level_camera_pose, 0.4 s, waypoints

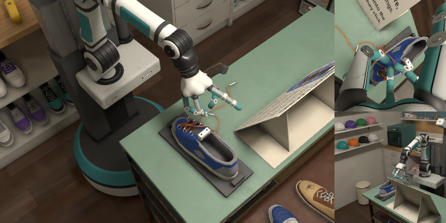R 52 967 683, 34 87 -36, -72 -1 -70, 16, tips 0 -16 133, 113 -36 129, 9 13 132, -9 13 133, -111 -36 131. Base. Camera 1114, -7 81 58, 100 8 0
R513742421534587464428499430016t500500500i500500500m500500500r500500500l500500500 B500500500

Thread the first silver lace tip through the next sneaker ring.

R516751435516597480452490413018t500499500i499500501m500501500r499501500l498499498
